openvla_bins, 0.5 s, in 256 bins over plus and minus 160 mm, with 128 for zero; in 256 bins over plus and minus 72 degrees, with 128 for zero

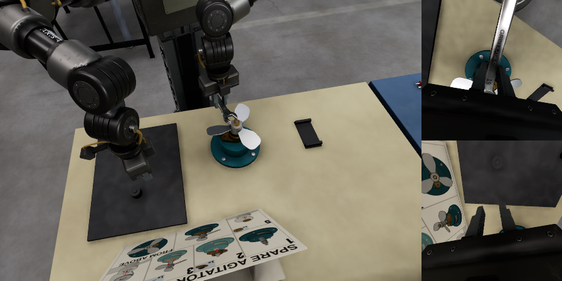R -170 78 617, 5 53 85, -43 -76 49, 28. L 31 -125 778, 7 52 85, 91 -38 16, 20. Camera 732, -5 -53 -85

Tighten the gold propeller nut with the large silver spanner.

128 128 128 128 128 128 66 124 133 125 127 124 121 22
